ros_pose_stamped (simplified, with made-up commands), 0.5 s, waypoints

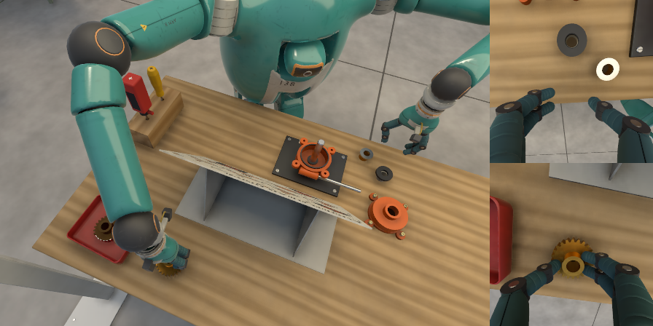R 529 -482 35, 1 0 -100, 43 90 1, 30, tips 0 -24 145, 12 23 146, -12 23 146. L 398 221 66, 0 1 -100, -71 -71 -1, 49, tips 0 34 145, 12 -32 147, -12 -33 146. Base. Camera 699 -360 727, -47 17 -87, 28 96 3
right_pose: {position: {x: 0.5292, y: -0.4819, z: 0.0354}, orientation: {x: 0.219, y: 0.976, z: 0.003, w: 0.005}}
right_gripper: {position: 0.0301}
right_thumb: {thumb_x: 0.0000, thumb_y: -0.0241, thumb_z: 0.1449}
right_index: {index_x: 0.0115, index_y: 0.0231, index_z: 0.1462}
right_middle: {middle_x: -0.0115, middle_y: 0.0231, middle_z: 0.1462}
left_pose: {position: {x: 0.3977, y: 0.2209, z: 0.0662}, orientation: {x: -0.924, y: 0.383, z: 0.000, w: 0.003}}
left_gripper: {position: 0.0493}
left_thumb: {thumb_x: 0.0000, thumb_y: 0.0338, thumb_z: 0.1452}
left_index: {index_x: 0.0115, index_y: -0.0324, index_z: 0.1468}
left_middle: {middle_x: -0.0115, middle_y: -0.0327, middle_z: 0.1463}
base: {forward: 0.0000, left: 0.0000, turn_left: 0.000}

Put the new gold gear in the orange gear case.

right_pose: {position: {x: 0.5281, y: -0.4815, z: 0.0373}, orientation: {x: 0.217, y: 0.976, z: 0.002, w: 0.007}}
right_gripper: {position: 0.0082}
right_thumb: {thumb_x: 0.0000, thumb_y: -0.0018, thumb_z: 0.1372}
right_index: {index_x: 0.0115, index_y: 0.0052, index_z: 0.1409}
right_middle: {middle_x: -0.0115, middle_y: 0.0048, middle_z: 0.1406}
left_pose: {position: {x: 0.3976, y: 0.2209, z: 0.0659}, orientation: {x: -0.923, y: 0.384, z: -0.001, w: 0.001}}
left_gripper: {position: 0.0491}
left_thumb: {thumb_x: 0.0000, thumb_y: 0.0331, thumb_z: 0.1452}
left_index: {index_x: 0.0115, index_y: -0.0324, index_z: 0.1467}
left_middle: {middle_x: -0.0115, middle_y: -0.0326, middle_z: 0.1463}
base: {forward: -0.0003, left: 0.0002, turn_left: 0.000}
